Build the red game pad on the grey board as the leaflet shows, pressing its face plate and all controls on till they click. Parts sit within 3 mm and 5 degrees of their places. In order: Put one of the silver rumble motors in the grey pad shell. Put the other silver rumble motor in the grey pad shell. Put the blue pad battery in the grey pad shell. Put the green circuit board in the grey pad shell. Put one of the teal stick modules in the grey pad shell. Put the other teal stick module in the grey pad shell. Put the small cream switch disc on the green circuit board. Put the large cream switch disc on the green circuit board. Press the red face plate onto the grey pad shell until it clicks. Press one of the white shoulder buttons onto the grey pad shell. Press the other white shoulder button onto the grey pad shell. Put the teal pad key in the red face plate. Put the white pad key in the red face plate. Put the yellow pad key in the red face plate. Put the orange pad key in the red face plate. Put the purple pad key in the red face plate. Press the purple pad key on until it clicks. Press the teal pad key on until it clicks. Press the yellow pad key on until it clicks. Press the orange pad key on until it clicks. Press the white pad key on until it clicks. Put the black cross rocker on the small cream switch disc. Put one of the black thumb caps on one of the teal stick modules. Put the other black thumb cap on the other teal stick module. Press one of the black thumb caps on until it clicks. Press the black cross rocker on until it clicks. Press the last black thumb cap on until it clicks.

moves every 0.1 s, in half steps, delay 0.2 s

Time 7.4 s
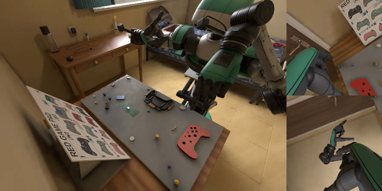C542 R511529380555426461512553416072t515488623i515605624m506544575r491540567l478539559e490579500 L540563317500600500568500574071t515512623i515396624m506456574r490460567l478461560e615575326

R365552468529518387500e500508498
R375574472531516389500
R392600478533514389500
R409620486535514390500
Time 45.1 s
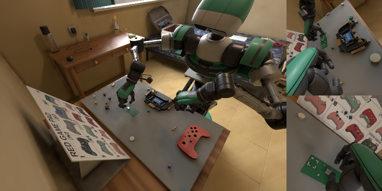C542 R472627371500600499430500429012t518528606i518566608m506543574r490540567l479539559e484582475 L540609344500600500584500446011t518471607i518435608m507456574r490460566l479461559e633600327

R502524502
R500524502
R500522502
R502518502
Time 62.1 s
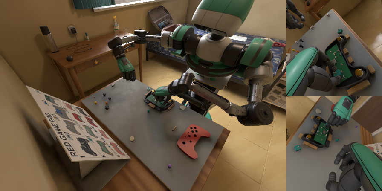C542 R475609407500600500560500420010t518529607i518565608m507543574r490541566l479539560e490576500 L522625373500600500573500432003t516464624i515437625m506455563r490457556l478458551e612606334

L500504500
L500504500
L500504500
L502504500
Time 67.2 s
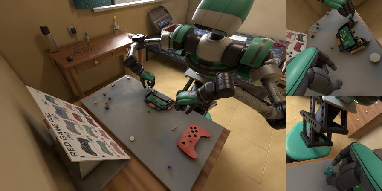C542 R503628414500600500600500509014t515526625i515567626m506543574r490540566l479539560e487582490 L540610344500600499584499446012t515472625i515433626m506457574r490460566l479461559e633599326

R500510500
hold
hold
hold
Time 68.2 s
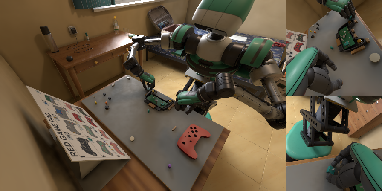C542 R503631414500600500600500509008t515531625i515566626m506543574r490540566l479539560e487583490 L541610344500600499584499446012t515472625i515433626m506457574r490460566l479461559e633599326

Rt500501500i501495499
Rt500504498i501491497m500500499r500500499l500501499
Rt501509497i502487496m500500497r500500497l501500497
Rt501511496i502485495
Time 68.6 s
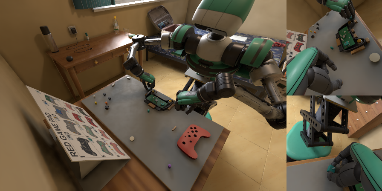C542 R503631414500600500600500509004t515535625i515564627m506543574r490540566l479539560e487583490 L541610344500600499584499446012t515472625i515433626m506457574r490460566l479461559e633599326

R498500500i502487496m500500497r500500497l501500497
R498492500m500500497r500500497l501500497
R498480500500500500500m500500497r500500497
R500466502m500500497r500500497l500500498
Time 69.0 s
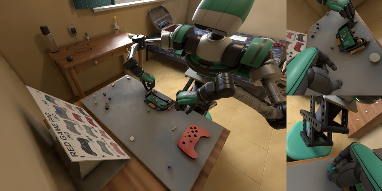C542 R503631414500600500600500509002t515535624i515562626m506543572r490540563l479539557e487583490 L541610344500600499584499446012t515472625i515433626m506457574r490460566l479461559e633599326

R502456500500504500500m500500497r500500497l500500498
R503450496500508500500
R506452483500522500500m500500497r500501498l500501498
R516462456500544500500e497486496
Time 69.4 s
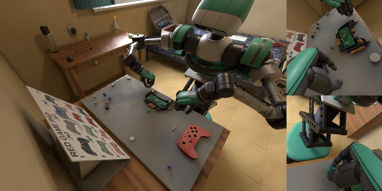C542 R503624414500600500600500508003t515535624i515562626m506544568r491540560l479539554e487582490 L540610344500600499584499446012t515472625i515433626m506457574r490460566l479461559e633599326

R527476433500560500500m500500497r499501498e495488489
R532490422500566500500
R532502422500566500500m500501498r499501499l500501499
R529516429500564500500
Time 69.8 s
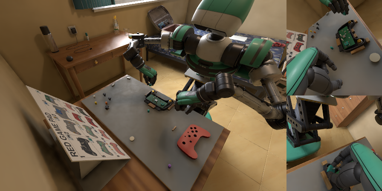C542 R506616405500600500598500478003t515535624i515562626m506544565r491541558l479540552e486579489 L540610344500600499584499446012t515472625i515433626m506457574r490460566l479461559e633599326

R521524444498552500500
R512530469498534500500r500502499l500501499
R505530491498518500500
R502524500
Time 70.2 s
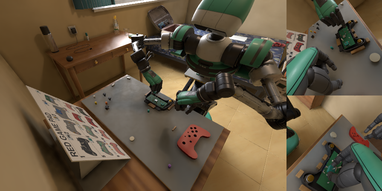C542 R512619390500600501578501438003t515535624i515562626m506545563r490541557l478541551e485580485 L541610344500600499584499446012t515472625i515433626m506457574r490460566l479461559e633599326

R500516500
hold
hold
hold
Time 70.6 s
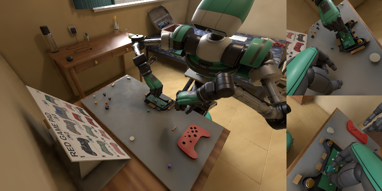C542 R513624389500600501573500432003t515535624i515562626m506545563r490543556l478542550e486582486 L540610344500600499584499446012t515472625i515433626m506457574r490460566l479461559e633599326

R499502504500502500500
R497506504
R498508502
R500506500
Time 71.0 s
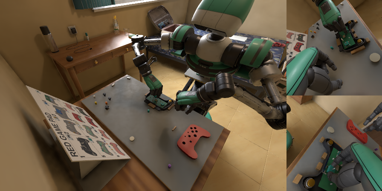C542 R513625389500600501572500431003t515535624i515562626m506545563r490543556l478542550e486582486 L540610344500600499584499446012t515472625i515433626m506457574r490460566l479461559e633599326

R502504500
R502504500
R500506502
hold
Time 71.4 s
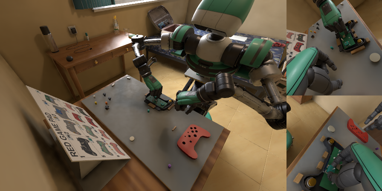C542 R512626389500600501572500431003t515535624i515562626m506545563r490543556l478542550e486582487 L540610344500600499584499446012t515472625i515433626m506457574r490460566l479461559e633599326

R500502500
hold
hold
hold
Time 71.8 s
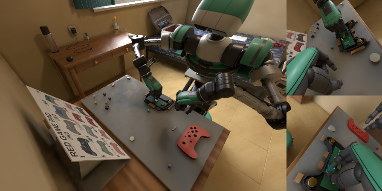C542 R512627389500600501572500431003t515535624i515562626m506545563r490543556l478542550e486583487 L541610344500600499584499446012t515472625i515433626m506457574r490460566l479461559e633599326

Lt500502500i500498500
Lt499510502i499489502
Lt499523502i499475502
Lt500533499i500467498
Lt501530497i501473496
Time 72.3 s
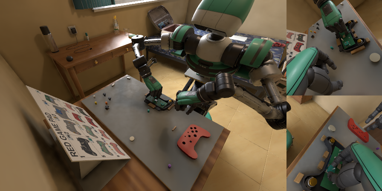C542 R512627389500600500572500431003t515535624i515562626m506545563r490543556l478542550e486583487 L540610344500600499584499446021t515478626i515427627m506457574r490460566l479461559e633599326

hold
hold
hold
hold
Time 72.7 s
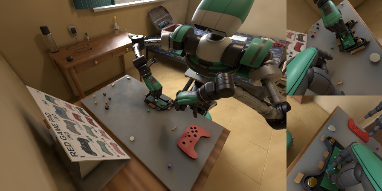C542 R512627389500600500572500431003t515535624i515562626m506545563r490543556l478542550e486583487 L540610344500600499584499446069t515511624i515396624m506457574r490460566l479461559e633599326

Rt501506499i501494499 L490500497500498500500t500491501i500506501
Rt501500500i500499500 L481502493500494500500t500485501i500511501
Rt500499500i500501500 L473502490500490500500t500485499i500511501
Rt500499500i500502500 L465504487500488500500t500488493i500512495
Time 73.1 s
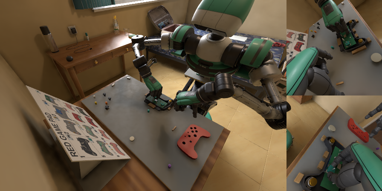C542 R512627389500600500572500431003t515535624i515562626m506545563r490543556l478542550e486583487 L540610344500600499584499446068t516510624i515396624m506457574r490460566l479461559e632599326

Rt500498500i500502500 L452508484500484500500t500489487i500513487
Rt500497500i500503500 L440508480500480502500t500490485i500514483
Rt500496500i500504500 L430510477500476502500t501490488i501511487
Rt500498500 L426512476498474500500t501489494i502510495
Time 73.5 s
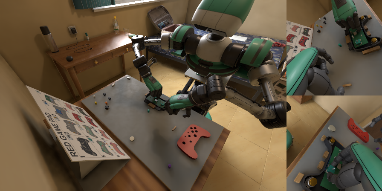C542 R512627389500600500572500431007t515532624i515564626m506545563r490543556l478542550e486583487 L530611340501600500590499456037t516489615i515417617m506457574r490460566l479461559e626599327

R500492500i499503500 L427512474498474500500t500499499i500499501
R500482500i499503499 L427512474500472502500t500495499i500503499m500500498r500499498l500500498
R502470500t500499500i500500499m500499504r500499502l500499501e498484498 L427514474500472502500t500498499i500503499m500499500r500499500l500500501
R498462502500502500500t500498500i500498500m500500506r500498506l501498505 L425514474498472502500m500500501l500500501
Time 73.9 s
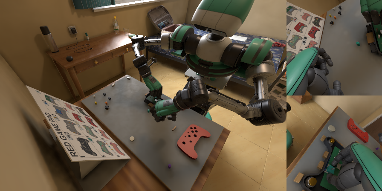C542 R512626389500600501572500431011t515530624i515568626m506545563r490543556l478542550e486582487 L516614335501600500596499471023t517480607i517427609m506457574r490460566l479461559e615597329

R478458511500506500500m500500506r500499505l500498504 L425514474498470502500t500498500m500500501r500500501l500500501
R457458523500508500500m500500504r500499503l501499506 L427518474498470502500t500501500i500502500
R433462534500510500500t500499500m500501503r500500502 L429520475498468502500t500498500i500504499m500500498r500500499l500500498
R416468539500512500500m500500502r500500502l501500504 L429520475498466502500t500501500i500501500m499500500r500501500l501500500
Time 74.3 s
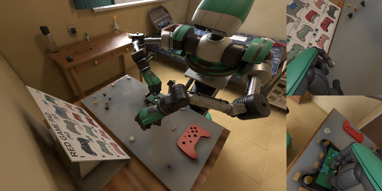C542 R510619390500600500571501430012t515528624i515568626m506544568r490541560l478540554e486579488 L500617329501600500600499493019t517477606i517429607m506457574r490459566l479461560e602594334

R410474543500510500500m500500502r500500502l500500502 L436522478498466502500t500498499i500502499m500500499r500500499l501500500
R409480545500510500500m500500502r500500502 L450526483497470504500t501500500i500498500m500500501r500500501
R418484542500510500500m500500502r500500502 L469528490497478504500
R429490535502508500500r500500502l500500501 L487526494498484502500t500500501i500498501
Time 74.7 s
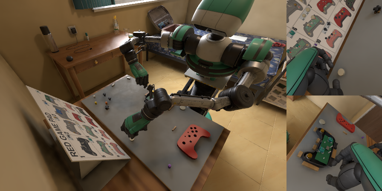C542 R491611399500600500565500424013t515527624i515567626m506544572r490541563l479539559e488577496 L484623324502600501598498519017t516476606i517432607m506457573r490460565l479461559e589590342

R444494525m500500502 L496524497
R459498519500504502500r500499501 L500520500e502502498
R481498510m500500501 L500510500
R496498503
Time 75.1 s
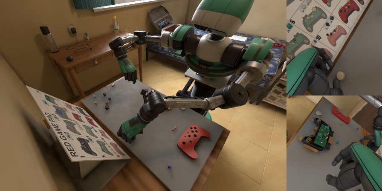C542 R477609406500600500561500421013t515527624i515567626m507544574r490541565l478539560e489577499 L481628322501600500596499529018t517476607i517430608m506457574r490460566l479461559e586590346

hold
hold
L500508500502498500500
L500518500
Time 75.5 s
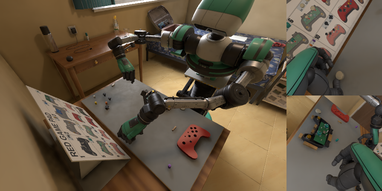C542 R475609407500600500560500420013t515527624i515567626m507544574r490540566l478539560e490577500 L481629322501600499596500529018t517476607i517430608m506457574r490460566l479461559e586590345

L500522500
L502524500
L502522500
L500516500
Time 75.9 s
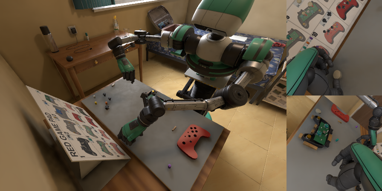C542 R475609407500600500560500420013t515527624i515567626m507544574r490540566l478539560e490577500 L481633322500600500596499529018t517476607i517430608m506457574r490460566l479461559e586591346

L500512500
L500508500
L502504500
L502504500
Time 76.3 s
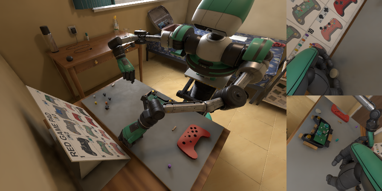C542 R475609407500600500560500420013t515527624i515567626m507544574r490540566l478539560e490577500 L481636322500600500596500529017t517476607i517430607m506457574r490460566l479461559e586593346

hold
hold
Lt501495500i500505501
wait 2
Li501505500
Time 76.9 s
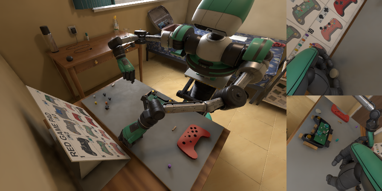C542 R475609407500600500560500420013t515527624i515567626m507544574r490540566l478539560e490577500 L481636322500600500596500529015t517474607i517431608m506457574r490460566l479461559e587593346

Lt500499500i501505500
Lt500499500i501505500
Li499500500
Lt500500499i500501499m500500499r500500499
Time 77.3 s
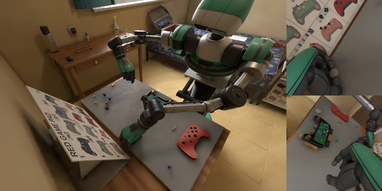C542 R475609407500600500560500420013t515527624i515567626m507544574r490540566l478539560e490577500 L481636322500600500596500529010t518471607i518435608m506457574r490460566l479461559e586593346

L502500500m500500497r500500497l500500498
L502492500i500503500
L500476500t500499500m500500497r500500497l500500498
L500462500i500502500r500499498l500499498
L502454502500498500500t500498500
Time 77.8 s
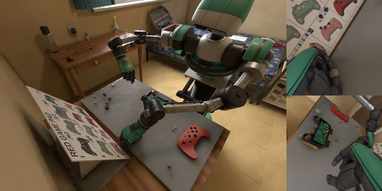C542 R475609407500600500560500420013t515527624i515567626m507544574r490540566l478539560e490577500 L481636322500600500596499529009t518471606i518436607m506457572r490460564l479461558e587593346

L503448504500494500500i500502499m500500499
L515454522500488500500
L534466549500478500500
L551480573500472500500
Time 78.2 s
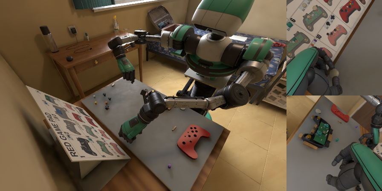C542 R475609407500600500560500420013t515527624i515567626m507544574r490540566l478539560e490577500 L481627323500600500595500531008t518470607i518437608m506457570r490459562l479460556e587590345

L559488586500472498500e538522475
L563492591500472498500e528518484
L563496593502474498500e519518492
L563498593502474498500
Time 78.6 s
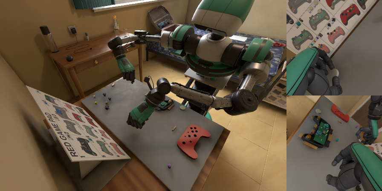C542 R475609407500600500560500420013t515527624i515567626m507544574r490540566l478539560e490577500 L491621337499600500587501548008t518470607i518437608m506457569r490459562l479460556e595594339

L563502593501474496500
L563504593501474496500e493506507
L563508593500474498500e488480500
L557510586500474498500e482464500
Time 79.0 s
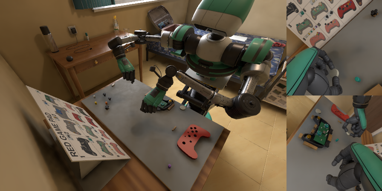C542 R475609407500600500560500420013t515527624i515567626m507544574r490540566l478539560e490577500 L504620357499600500576501565008t518470607i518437608m506457569r490459562l479460556e598598339

L551512575500474498500e475464507
L541514558501478496500e477470509
L527518540501482496500e479476509
L515518522500486498500e485480506
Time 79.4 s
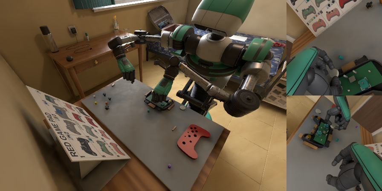C542 R475609407500600500560500420013t515527624i515567626m507544574r490540566l478539560e490577500 L516622375498600499562502579008t518470607i518437608m506457569r490459562l479460556e594593339

L507518509500492498500e494486503
L502512502e498492500
Le500496498
hold
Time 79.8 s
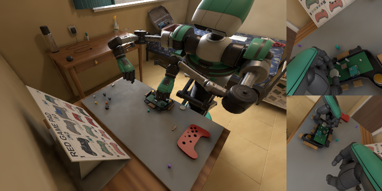C542 R475609407500600500560500420013t515527624i515567626m507544574r490540566l478539560e490577500 L520626381499600499553501585008t518470607i518437608m506457569r490459562l479460556e591589340

hold
hold
L500502500
L500506500e501488496
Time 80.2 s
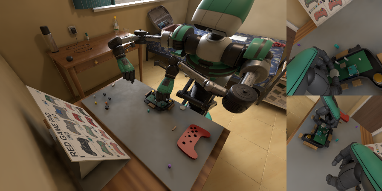C542 R475609407500600500560500420013t515527624i515567626m507544574r490540566l478539560e490577500 L520627381500600499553501585008t518470607i518437608m506457569r490459562l479460556e591588340

L500510500e501484494
L502510500e503486496
L502510500e503488496
L500508500e501486496
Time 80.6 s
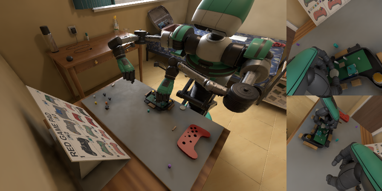C542 R475609407500600500560500420013t515527624i515567626m507544574r490540566l478539560e490577500 L520629381500600499553501585008t518470607i518437608m506457569r490459562l479460556e591586340

hold
L500500500
hold
hold
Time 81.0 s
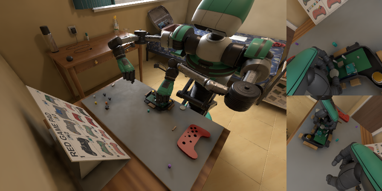C542 R475609407500600500560500420013t515527624i515567626m507544574r490540566l478539560e490577500 L520630381500600499553501585008t518470607i518437608m506457569r490459562l479460556e591584340

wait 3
L502502500
hold
L500502500
L500502500
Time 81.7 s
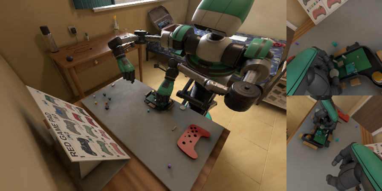C542 R475609407500600500560500420013t515527624i515567626m507544574r490540566l478539560e490577500 L520630381500600499553501585008t518470607i518437608m506457569r490459562l479460556e591584339

hold
hold
hold
Lt500499500i500501500
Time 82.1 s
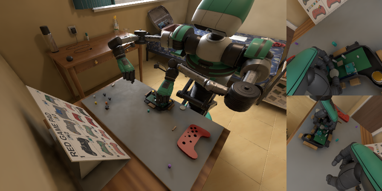C542 R475609407500600500560500420013t515527624i515567626m507544574r490540566l478539560e490577500 L520631381500600499553501585008t518470607i518437608m506457569r490459562l479460556e591584339

L500500500t500500499i500501500
Lt500501500i500499500
Lt500502500i500498500
Lt500503500i500497499
Lt500504501i500497500
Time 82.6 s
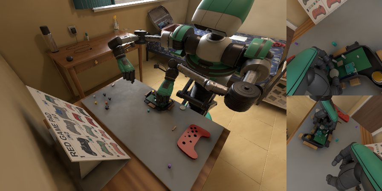C542 R475609407500600500560500420013t515527624i515567626m507544574r490540566l478539560e490577500 L520631381500600499553501585009t518471606i518436608m506457569r490459562l479460556e591584339

Lt499505500i499497500
Lt499503500
hold
Li500499500m500500501r500500501l500500501
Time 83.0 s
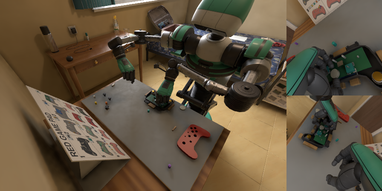C542 R475609407500600500560500420013t515527624i515567626m507544574r490540566l478539560e490577500 L520631381500600499553501585016t517476607i517433608m506457569r490459562l479460556e591584339

L502496500t500499500m500500502
L502488500e500484498
L500478500m500500502r500500502l500500501e498468498
L500472500m500500502l500500501e498456498
L500476502m500500502r500500502l500500501e498464498
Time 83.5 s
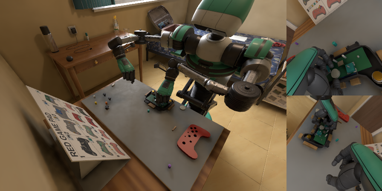C542 R475609407500600500560500420013t515527624i515567626m507544574r490540566l478539560e490577500 L520630381500600500553500585016t517476606i517432608m506457571r490459563l478460557e591583339

L500486500m500500502l500500501e500482498
Lr500501501
R500498500 Lr500501501
Ll501501501
